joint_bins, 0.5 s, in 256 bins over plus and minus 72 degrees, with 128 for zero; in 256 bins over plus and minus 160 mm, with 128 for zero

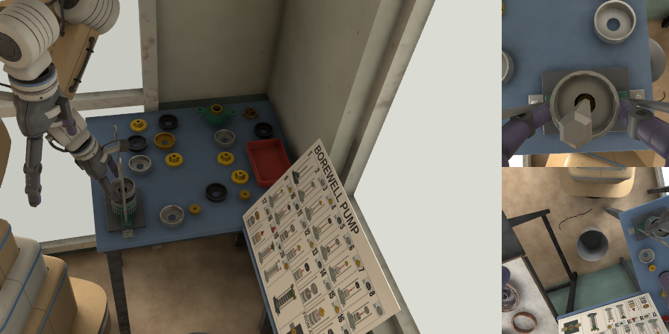R joints 169 -16 -143 66 -50 95 80, 339 -67 443, 0 0 -100, 0 100 0, 126, tips 0 -74 146, 0 74 147. L joints 125 0 -123 132 -65 -7 -33, 342 168 95, 35 15 -92, 38 -93 -1, 51, tips 0 34 146, 0 -34 146. Torso joints 418. Base. Camera 649 -576 1080, -1 67 -75, 98 14 11

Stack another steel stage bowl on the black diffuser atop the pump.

128 128 128 128 128 128 128 255 128 128 128 128 128 128 126 127 127 128 128 126 129 72 128 129 128 128 126 128 128 128 128 128
